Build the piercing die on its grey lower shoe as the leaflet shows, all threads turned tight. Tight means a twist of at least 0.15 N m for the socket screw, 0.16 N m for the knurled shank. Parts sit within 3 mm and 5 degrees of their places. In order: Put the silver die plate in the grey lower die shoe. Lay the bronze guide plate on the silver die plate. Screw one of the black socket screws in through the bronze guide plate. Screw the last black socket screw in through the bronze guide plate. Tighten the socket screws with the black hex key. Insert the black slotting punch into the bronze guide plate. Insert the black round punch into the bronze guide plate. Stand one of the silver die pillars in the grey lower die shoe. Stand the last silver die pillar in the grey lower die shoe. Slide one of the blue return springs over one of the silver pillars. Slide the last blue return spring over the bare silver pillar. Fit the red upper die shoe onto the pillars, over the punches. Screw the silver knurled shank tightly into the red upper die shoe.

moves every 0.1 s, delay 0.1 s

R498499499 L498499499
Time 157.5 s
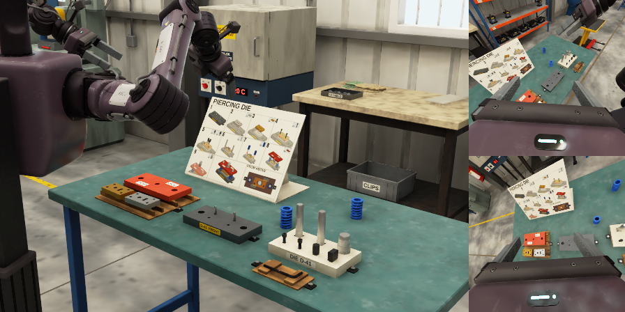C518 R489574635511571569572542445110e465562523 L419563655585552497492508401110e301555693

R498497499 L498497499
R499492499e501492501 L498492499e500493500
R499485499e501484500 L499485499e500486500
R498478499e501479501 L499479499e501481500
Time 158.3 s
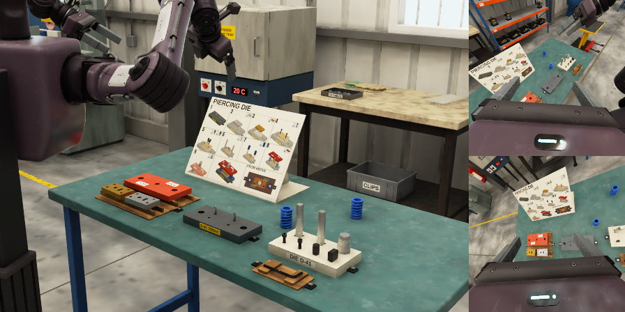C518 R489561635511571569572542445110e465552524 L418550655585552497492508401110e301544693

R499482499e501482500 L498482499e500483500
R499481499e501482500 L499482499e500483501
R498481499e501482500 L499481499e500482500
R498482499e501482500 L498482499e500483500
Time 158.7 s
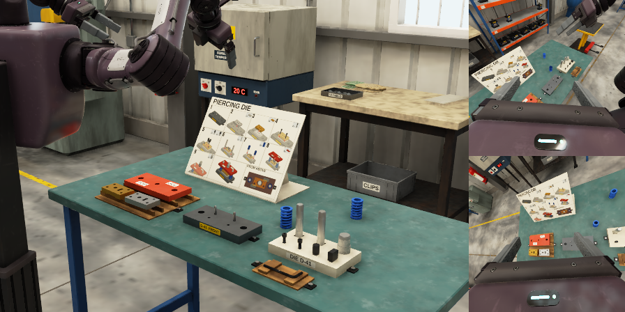C518 R489553635511571569572542445110e465543524 L419542655585552497492508401110e301536693

R498482499e501482500 L498482499e500483501
R498480499e501480500 L498481499e500482501
R498482499e500480499 L498482499e499482501
R498488499e499485499 L498488499e499486501
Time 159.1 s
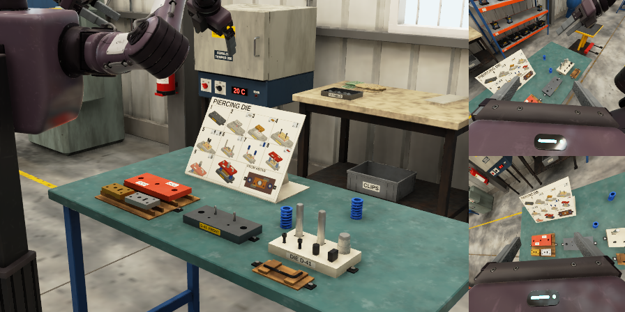C518 R489545635511571569572542445110e465535524 L419534655585552497492508401110e301528693

hold
R499498499
hold
hold
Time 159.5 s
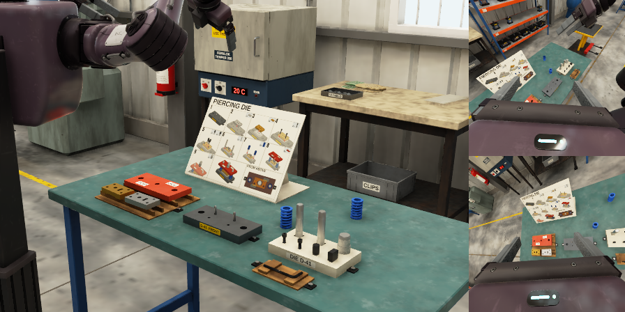C518 R489543635511571569572542445110e465532523 L419533655585552497492508401110e301524693

R498499499
L498498499 B500499499
B502493490
B505482474
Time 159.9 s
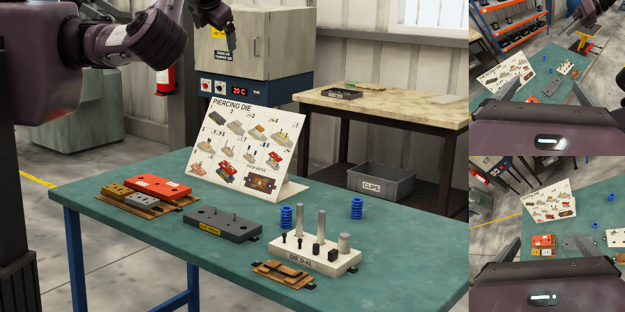C518 R489543634511571569572542445110e465532523 L419532655585552497491508401110e301524693

B509471458
B511462446
B512455438
B512452434
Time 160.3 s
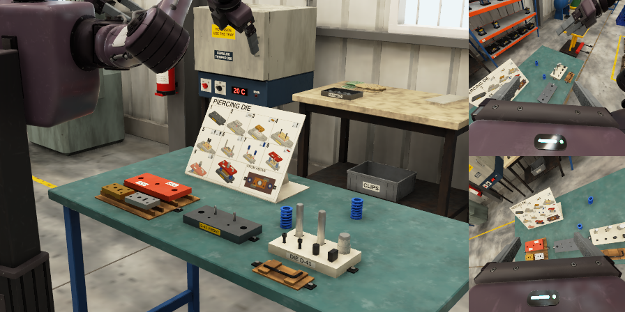C518 R512543613522572566562542434110e470531506 L446532645584552483475508403110e338524701

B511454436
B510459442
B509467452
B506477466
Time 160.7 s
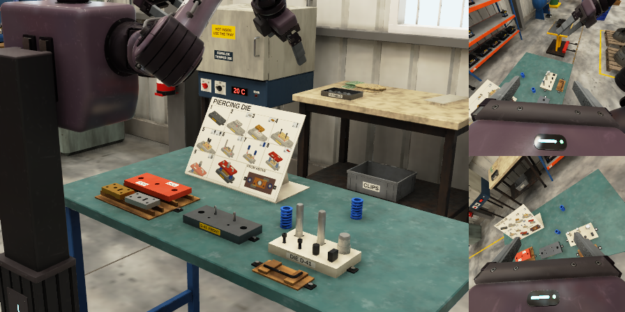C518 R533544586532571562551543425110e472532491 L473532628580552470460508409110e369524703

B503489483
hold
hold
hold
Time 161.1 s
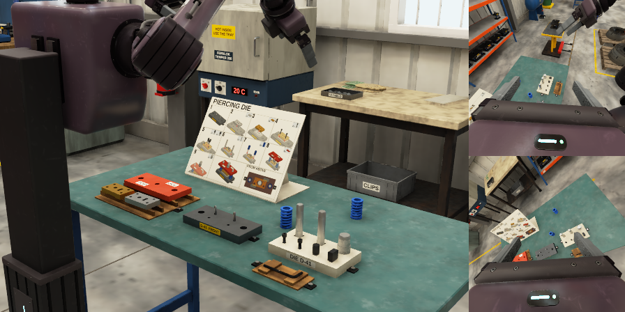C518 R536543579535571560547542423110e473532484 L478532624578552466456508411110e382525702

hold
hold
hold
hold
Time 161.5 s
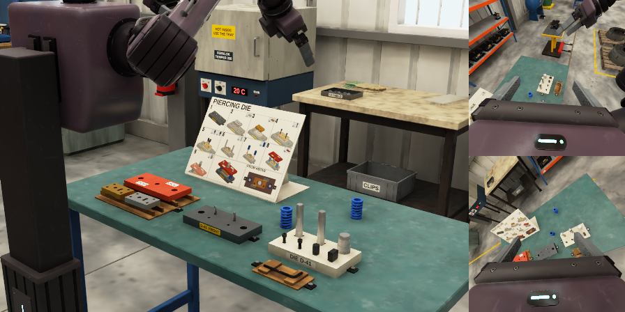C518 R536543579535571560547542423110e473532484 L478532624578552466456508411110e383524702

hold
hold
hold
L499500500
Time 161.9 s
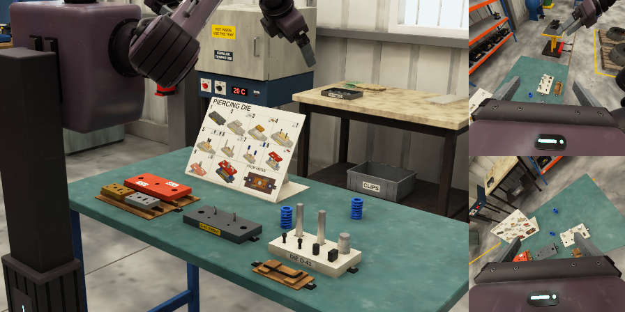C518 R536543579535571560547542423110e473532484 L478532624578552466456508411110e383524702

L504504503498498500500
L510511511496495500500
L515519521493492500500
L518528530491488501500e491523505
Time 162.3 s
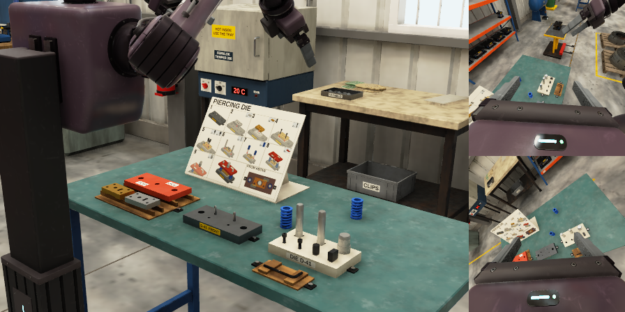C518 R536543579535571560547542423110e473532484 L482536627580551468460504408110e383527703

L519540538489484502500e486526505
L517552543488481502500e484532504
R498499499 L512566547489478504500e483536501
L503580549489476506500e478538498
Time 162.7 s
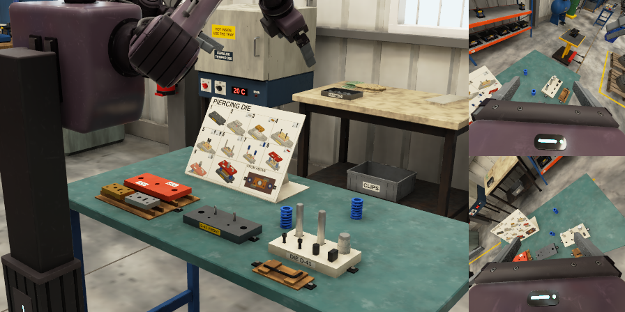C518 R536543579535572560547542423110e473532484 L490556645585549481485487402110e377539705

L491592548490474509500e475537497
L475601545492472512500e474535494
L459605539494471514500e471534492
L444605531496472516500e471529489
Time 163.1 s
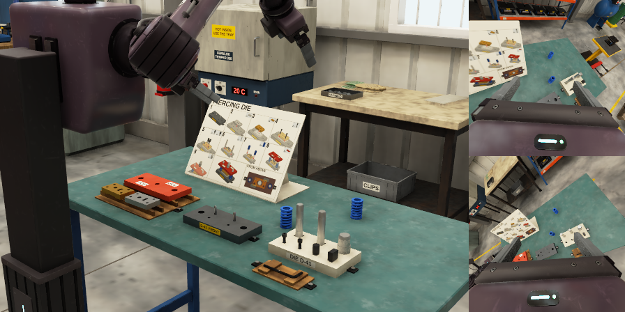C518 R536543579535571560547542423110e473532484 L485598666579561507528474407110e367555703

L432598521498475518500
L425587512499478518500
L424572504500481518500
L429557499501485517500
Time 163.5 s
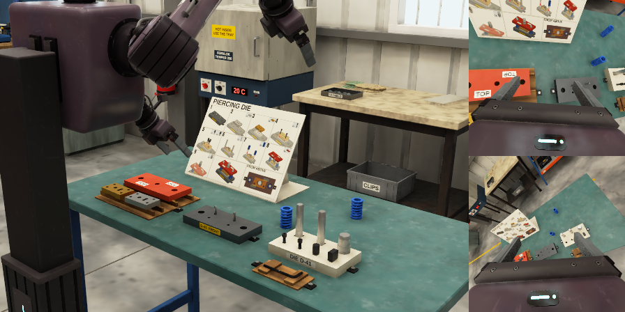C518 R536543579535571560547542423110e473532484 L454639674553580529565484425110e353566698

L441542497502489514500
L455528496501492510500
L472515497501495506500
L489506498
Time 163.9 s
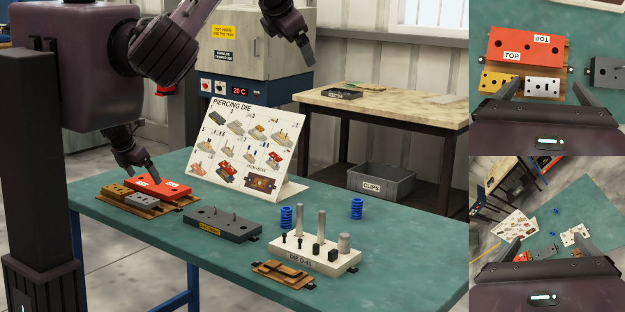C518 R536543579535571560547542423110e473532484 L431656672532587537577499437110e346569694

L497502499500500501500
hold
hold
hold
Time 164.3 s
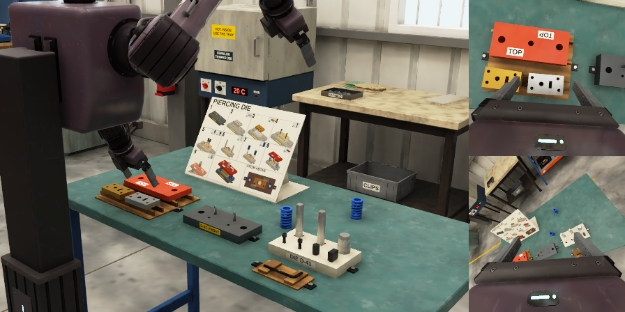C518 R536543579535571560547542423110e473532484 L430657672530588538578500437110e346569694

hold
L499499499
L498499499
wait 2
L499511500
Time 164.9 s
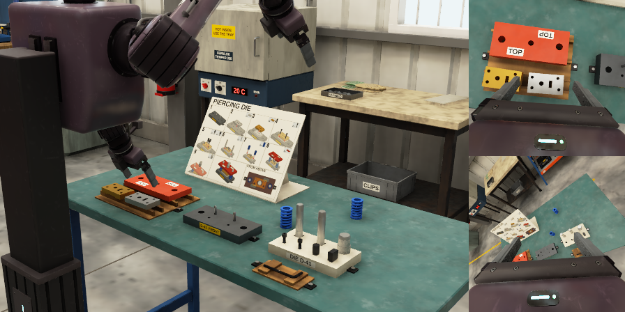C518 R536543579535571560547542423110e473532484 L430656672530588538578500437110e346569694

L499523501
L500526501
L499525501
L499523500
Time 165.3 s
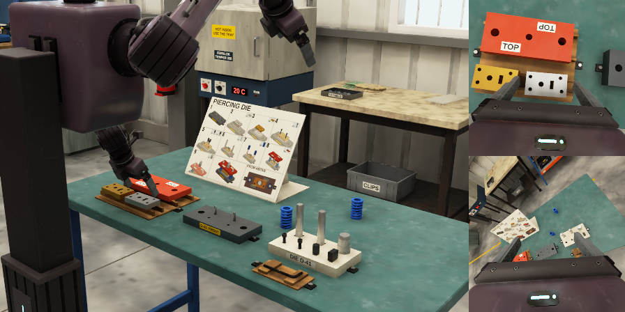C518 R536543579535571560547542423110e473532484 L430666672530588538578500437110e350570695

L499520499
L499512499
hold
hold
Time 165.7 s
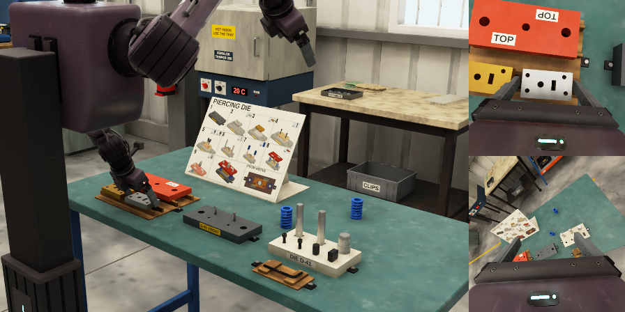C518 R536543579535571560547542423110e473532484 L430673672530587538578500437110e354572695

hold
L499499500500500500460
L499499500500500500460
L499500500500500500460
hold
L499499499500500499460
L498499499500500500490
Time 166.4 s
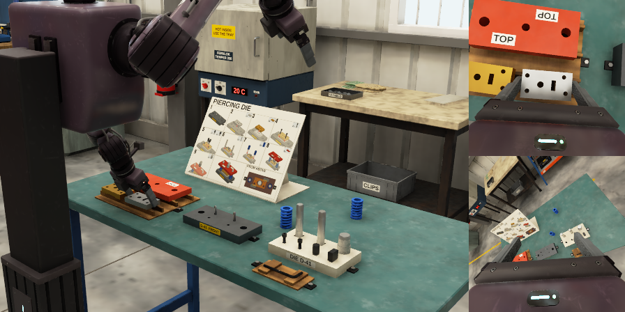C518 R536543579535571560547542423110e473532484 L430673672530588538578500437100e354573695

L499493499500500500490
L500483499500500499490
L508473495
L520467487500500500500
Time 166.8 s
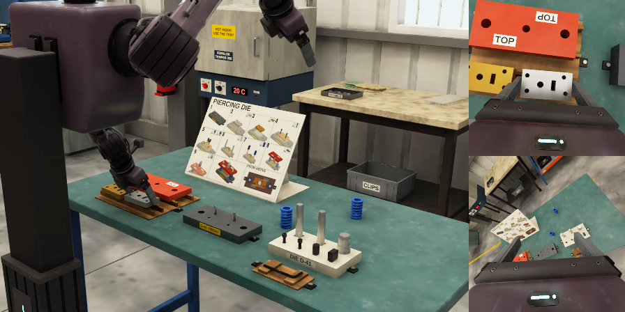C518 R536543579535572560547542423110e473532484 L430669672531588537578500437100e352571695

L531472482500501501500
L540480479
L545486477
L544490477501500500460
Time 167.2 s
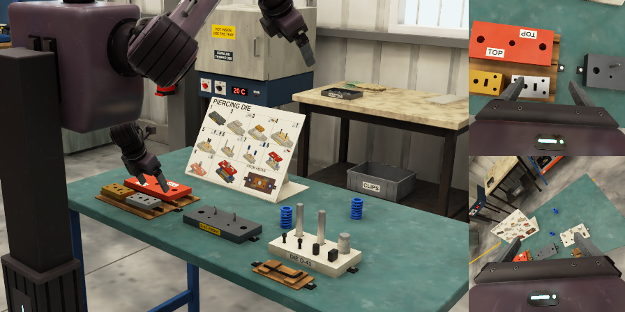C518 R536543579535571560547542423110e473532484 L446658664531588537577500436090e359592683

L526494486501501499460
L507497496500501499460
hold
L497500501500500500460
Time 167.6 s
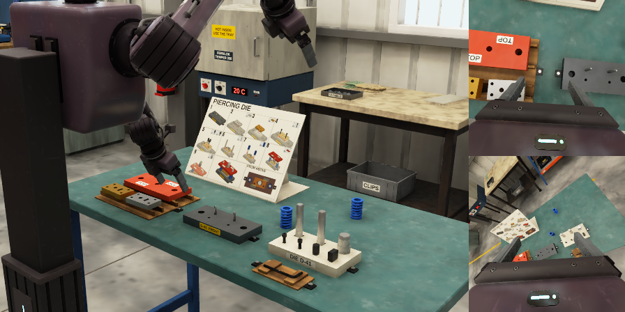C518 R536543579535571560547542423110e473532484 L456656659531588537577500436087e365598678

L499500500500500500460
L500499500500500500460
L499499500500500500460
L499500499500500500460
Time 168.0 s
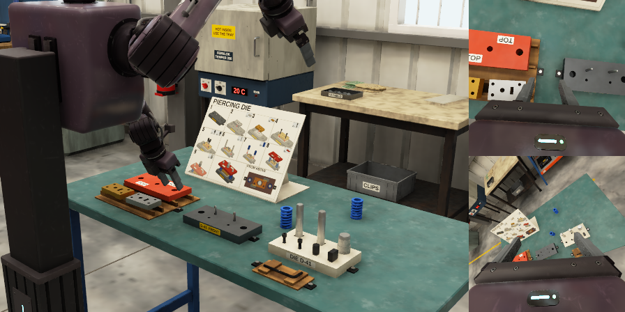C518 R536543579535571560547542423110e473532484 L456656659531588537577500436043e365599677

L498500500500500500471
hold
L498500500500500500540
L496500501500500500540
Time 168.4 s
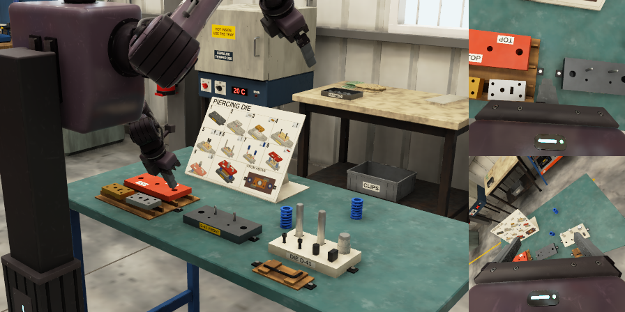C518 R536543579535571560547542423110e473532484 L455656659531588537577500436000e365599677

L491499504500500500540
L484499508500500500540
L479500510500499499540
L474501512500499499540
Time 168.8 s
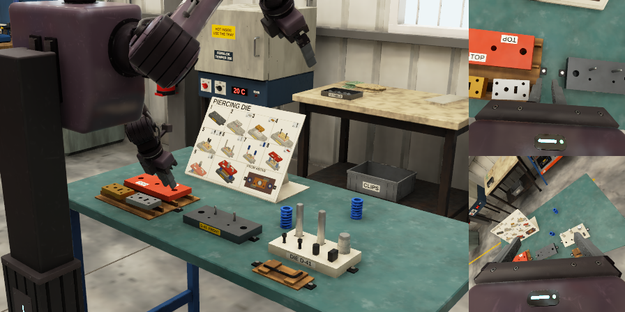C518 R536543579535571560547542423110e473532484 L452656661531588537577500436026e362596680

L471502514500499500540
L470504515500499500540
L471505514500499500540
L475506512
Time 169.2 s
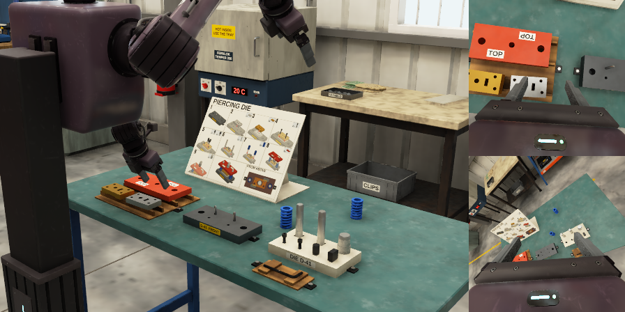C518 R536543579535571560547542423110e473532484 L440657667530588538578500437084e354582690

L479508509
L486509507
L492508504
L496505501
